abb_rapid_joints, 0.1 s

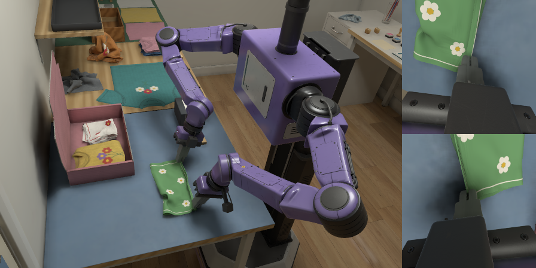R joints 82 31 68 127 -109 -86 42, 369 -29 21, 34 12 -93, 94 -2 34, 2. L joints 87 72 59 139 -120 -61 5, 370 184 23, 34 -22 -92, -94 2 -35, 1. Torso joints 730. Base. Camera 631 825 896, -28 -71 -64, -95 31 7
T_ROB_R: MoveAbsJ [82.1,30.9,68.2,126.9,-108.7,-85.5,41.6], vmax, fine, tool0;
T_ROB_R: g_MoveTo 1.8;
T_ROB_L: MoveAbsJ [87.3,72.3,58.7,139.3,-120.0,-61.2,4.9], vmax, fine, tool0;
T_ROB_L: g_MoveTo 0.6;
Set_torso [729.8];
Set_base [0.0,0.0,0.0];

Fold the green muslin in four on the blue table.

T_ROB_R: MoveAbsJ [82.1,30.8,68.1,126.7,-108.5,-85.7,41.6], vmax, fine, tool0;
T_ROB_R: g_MoveTo 0.0;
T_ROB_L: MoveAbsJ [87.3,72.0,58.6,138.9,-119.8,-61.4,4.9], vmax, fine, tool0;
T_ROB_L: g_MoveTo 0.0;
